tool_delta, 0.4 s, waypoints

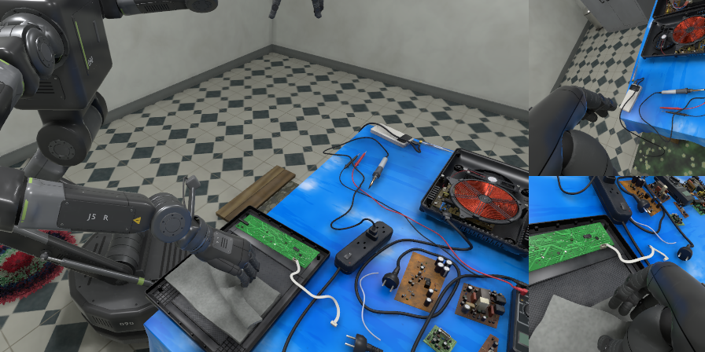R -67 612 445, -2 99 17, 100 3 -8, 32, tips 15 23 125, 21 70 125, 4 70 125, -12 71 122, -27 73 109. L 78 220 923, -1 100 0, -99 -1 -10, 96, tips 15 12 123, 21 -106 124, 4 -106 125, -13 -107 122, -28 -104 102. Camera 667, 0 63 78, 100 0 0

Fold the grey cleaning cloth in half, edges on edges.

R493501501501504493500t500501500i500500500m500500500r500500500l500500500 L500500500
